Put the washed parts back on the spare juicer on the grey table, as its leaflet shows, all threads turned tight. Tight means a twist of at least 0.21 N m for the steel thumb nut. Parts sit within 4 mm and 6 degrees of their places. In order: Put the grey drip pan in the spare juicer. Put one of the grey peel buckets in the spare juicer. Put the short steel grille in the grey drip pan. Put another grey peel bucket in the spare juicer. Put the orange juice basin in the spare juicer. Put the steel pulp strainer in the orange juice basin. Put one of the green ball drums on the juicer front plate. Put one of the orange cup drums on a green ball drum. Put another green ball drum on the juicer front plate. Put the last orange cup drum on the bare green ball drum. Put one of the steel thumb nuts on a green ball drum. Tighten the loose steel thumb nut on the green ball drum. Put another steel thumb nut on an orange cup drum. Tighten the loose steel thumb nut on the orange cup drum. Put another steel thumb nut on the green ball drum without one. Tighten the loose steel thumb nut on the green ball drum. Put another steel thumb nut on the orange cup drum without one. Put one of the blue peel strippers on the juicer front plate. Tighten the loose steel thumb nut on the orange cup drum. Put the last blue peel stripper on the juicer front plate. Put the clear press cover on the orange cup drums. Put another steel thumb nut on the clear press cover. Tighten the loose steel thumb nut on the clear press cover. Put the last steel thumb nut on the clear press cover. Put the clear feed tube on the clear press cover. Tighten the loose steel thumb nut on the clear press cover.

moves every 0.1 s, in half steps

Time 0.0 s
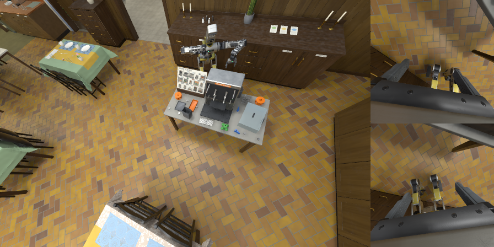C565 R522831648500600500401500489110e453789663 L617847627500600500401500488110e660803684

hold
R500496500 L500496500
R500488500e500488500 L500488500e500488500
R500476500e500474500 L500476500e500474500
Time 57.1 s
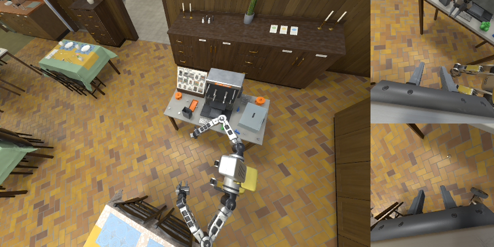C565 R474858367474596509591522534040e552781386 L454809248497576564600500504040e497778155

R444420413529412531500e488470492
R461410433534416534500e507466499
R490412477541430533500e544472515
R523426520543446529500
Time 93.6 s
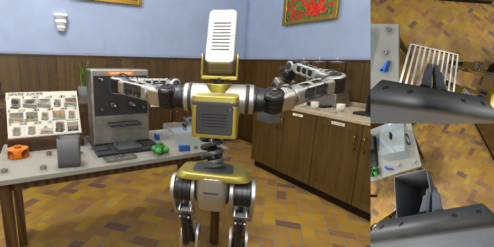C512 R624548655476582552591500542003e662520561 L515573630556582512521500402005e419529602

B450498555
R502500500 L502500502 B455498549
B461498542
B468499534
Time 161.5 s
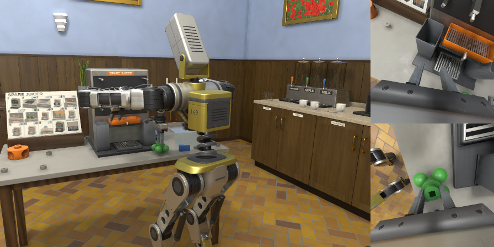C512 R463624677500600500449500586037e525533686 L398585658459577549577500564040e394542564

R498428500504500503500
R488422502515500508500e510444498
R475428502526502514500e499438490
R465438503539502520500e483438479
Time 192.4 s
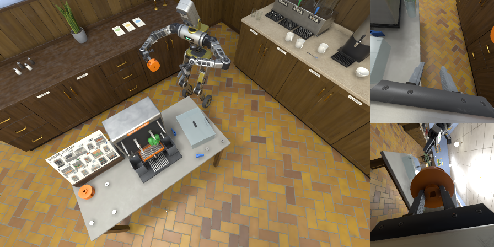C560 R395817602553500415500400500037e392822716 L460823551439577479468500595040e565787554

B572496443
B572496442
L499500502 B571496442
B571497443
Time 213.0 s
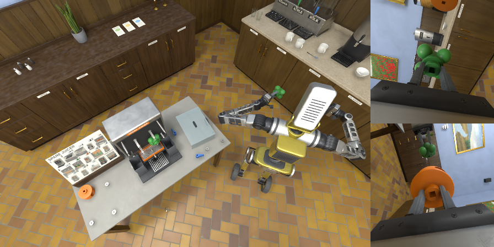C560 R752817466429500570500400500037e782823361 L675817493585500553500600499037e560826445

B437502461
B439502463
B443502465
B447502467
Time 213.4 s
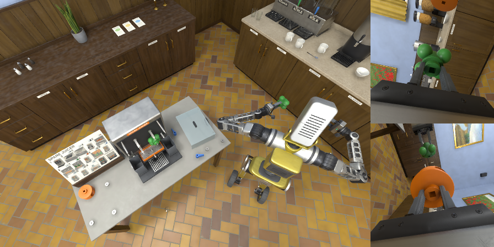C560 R749817431437500578500400500037e767823323 L676817467590500543500600499037e557826432

B450501469
B454501472
B458501474
B463501477
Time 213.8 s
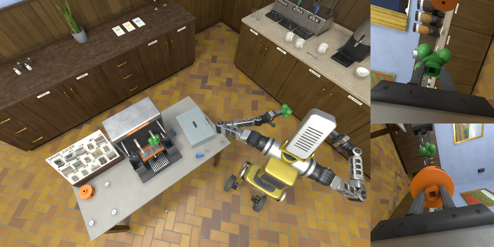C560 R745817406444500583500400500037e753823295 L675817448594500535500600499037e553826423

B468500480
B473500483
R499500502 L499500502 B477500486
B482500489
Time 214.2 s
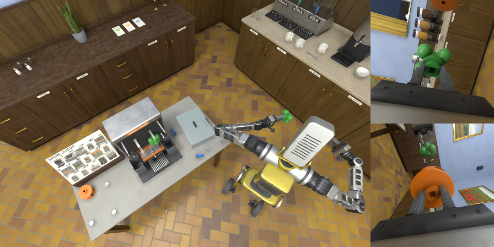C560 R741817391448500586500400500037e743823279 L674817436595500530500600499037e550826417

B488500493
L500498500 B494500496
B497500498
B496500499
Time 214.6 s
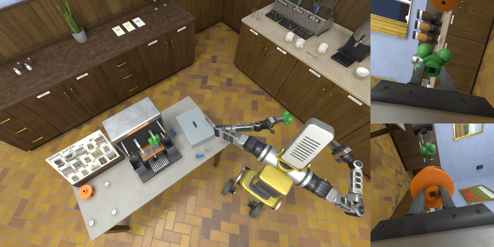C560 R741817388449500586500400500037e740823274 L673817434596500529500600499037e549826415

B492500498
B487500496
B482500494
B478500492
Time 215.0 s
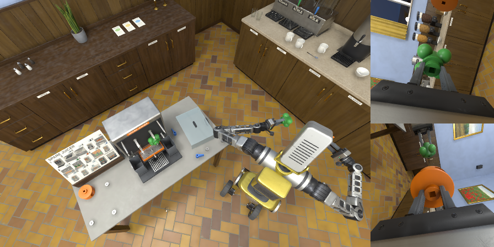C560 R738817381451500587500400500037e736823269 L671817428596500528500600499037e547826412

B473501491
B469501489
B465500488
B461500487
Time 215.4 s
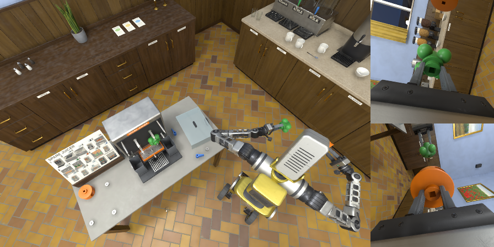C560 R730817367454500589500400500037e726823255 L665817416597500525500600499037e541826404

B457501486
B453501484
B449501483
B446501482
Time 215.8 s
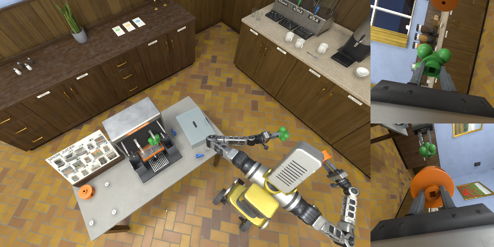C560 R718817345458500591500400500037e709823235 L656817397598500520500600499037e532826393

B443501481
L500500500 B440501479
B438501478
B435501478
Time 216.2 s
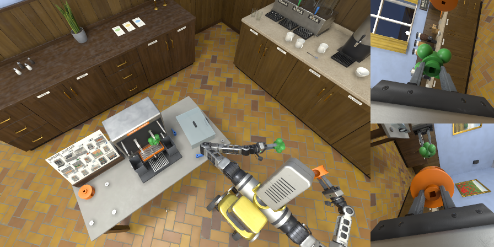C560 R702817319464500593500400500037e686823210 L643818375599500513500600499037e520826379

B433501478
B431502477
B430502476
R500498500 B428502475
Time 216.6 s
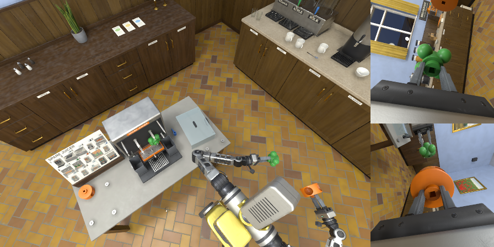C560 R681817290471500596500400500037e658823183 L627818350600500506500600499037e504826363

B427501475
B427501475
B427502475
L500498500 B426502475
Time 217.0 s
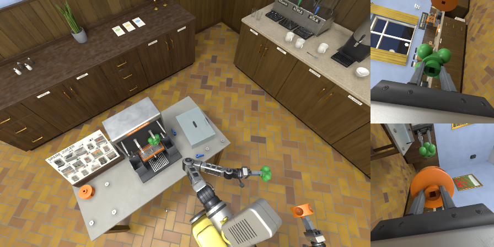C560 R658817261478500598500400500037e626823156 L608818326600500498500600499037e486826348

B426502475
B427501476
B428501476
B429502476
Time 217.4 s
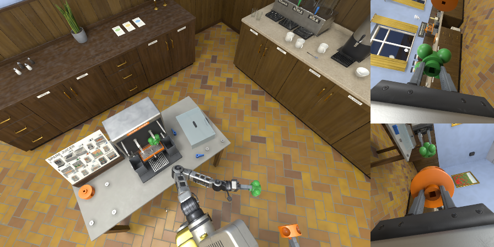C560 R631817235486500599500400500037e592823133 L587817303600500491500600499037e467826334

B430502476
B431501477
B433501477
B436502478
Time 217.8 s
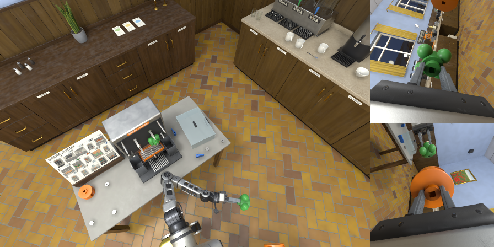C560 R605817211493500600500400500037e558823112 L565817283599500484500600500037e448826323

B439502479
B441501480
B444500481
B448500482
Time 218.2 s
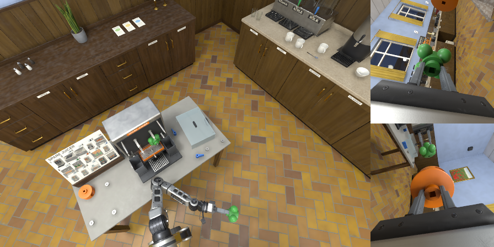C560 R582817194499500600500400500037e528823097 L546817267597500478500600500037e431826314

R499498502 L499500502 B451501484
B454501485
B458501486
B462500487
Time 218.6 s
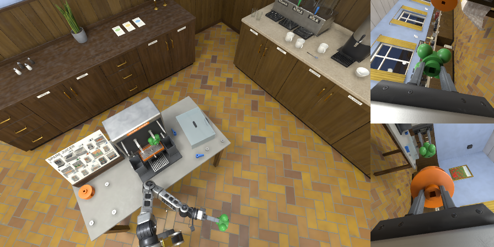C560 R563817181504500600500400500037e504823087 L531817256596500473500600500037e418826308

B467500488
B471500490
B475501492
B479500493
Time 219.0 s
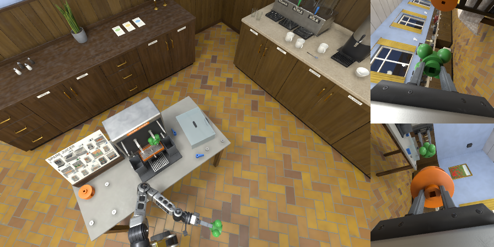C560 R551817174507500600500400500037e488823080 L521817250596500470500600500037e409826304

B484500494
B489500496
B494500498
B498500501
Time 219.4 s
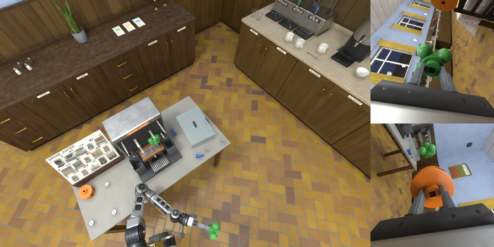C560 R547817171508500600500400500037e482823078 L518817247595500469500600500037e405826303

B501500509
B504500522
B506500535
R501500502 L499500502 B508500547
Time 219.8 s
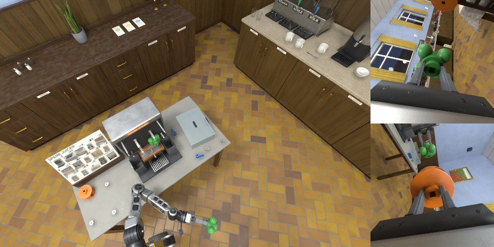C560 R549817182500500600500400500037e489823083 L514817256597500477500600500037e399826302

B509501557
R499498504 L498498501 B511501565
B512501571
B512501573
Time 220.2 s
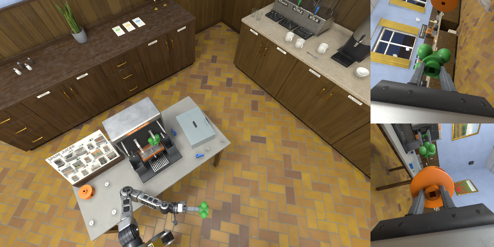C560 R551817211479500598500400500037e512823101 L502817276600500497500600499037e380826298

B512501573
B512501571
B511500566
B510500558
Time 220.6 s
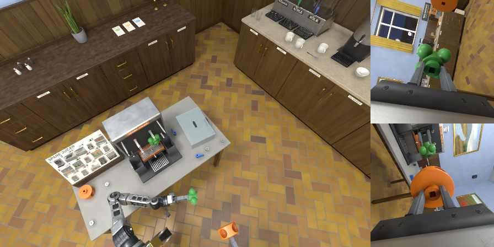C560 R547817241459500591500400500037e532823125 L485817293598500519500600499037e361826289

B508500549
R501498498 B506501537
B504501524
R501498496 L502498499 B502500511
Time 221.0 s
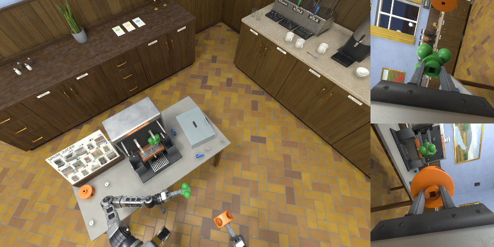C560 R543817254450500587500400500037e541823140 L476817300596500528500600499037e352826283

hold
L502498499
hold
hold
hold
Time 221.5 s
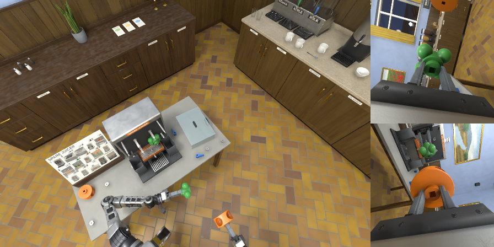C560 R543817254450500587500400500037e541823140 L476817300596500528500600499037e352826283

hold
B501500506
B502500519
B503500535
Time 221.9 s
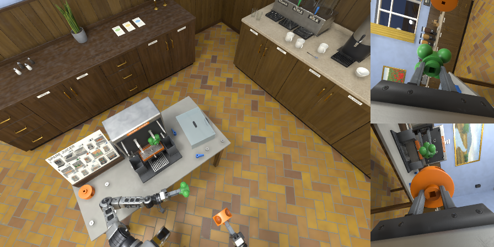C560 R541817258447500585500400500037e543823143 L472817302595500532500600499037e350826281

R498498501 L498500501 B505500549
R498498501 B506500560
B506501566
L498498499 B507501568
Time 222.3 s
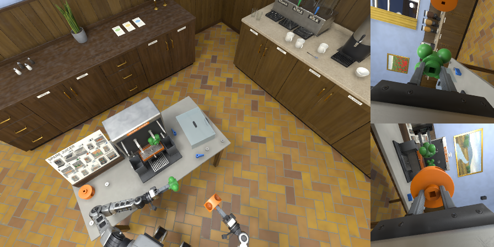C560 R527817280432500573500400500037e551823166 L452817310587500549500600499037e337826267

R498498501 B507500567
B506500562
B505500553
R501498496 B504500541
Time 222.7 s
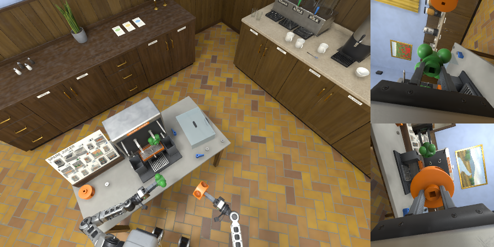C560 R511817299420500560500400500037e555823191 L431817315577500564500600499037e325826250

B502500526
L504498499 B501500510
R503498497
hold
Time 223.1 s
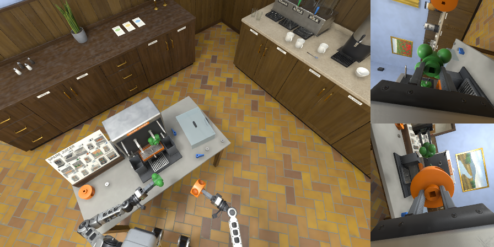C560 R509817301418500558500400500037e555823197 L429817315575500566500600499037e323826246

hold
hold
L497500510500490500500
L495502519500476500500
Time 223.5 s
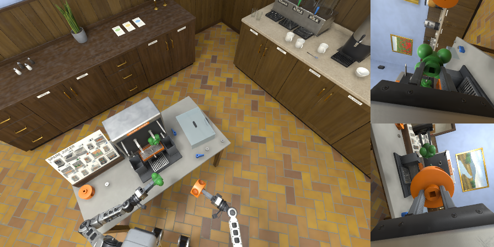C560 R509817301418500558500400500037e555823197 L428818316571501570500600499037e324827246

L493502533501462498500
L488502542501448498500
L487504548500442500500
L485504548502440501500
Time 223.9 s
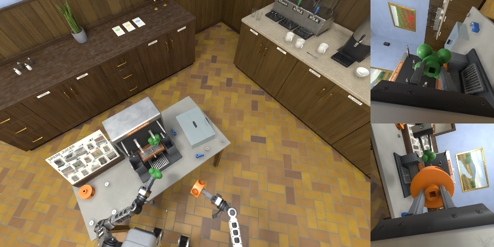C560 R509817301418500558500400500037e555823197 L425819326539500592501600499037e341844247

L485504546502440501500
L484504543501440498500
L484504543501440498500
L484504541500440500500e611512525
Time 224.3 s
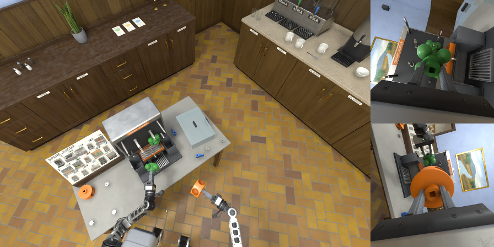C560 R509817301418500558500400500037e555823197 L422820336493500600501600500037e369856248

L485504537502442501500
L484504537502442501500
L484504537500446500500
L482502536500454500500
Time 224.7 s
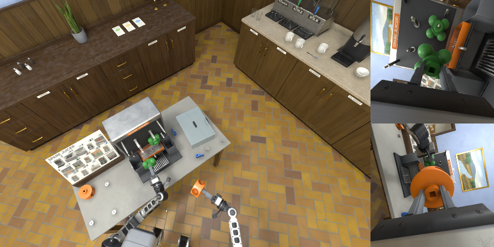C560 R509817301418500558500400500037e555823197 L418821344452500588501600500037e391853256

L477500537500470500500
L475500539502486501500
L476498533
L483498522500500500500
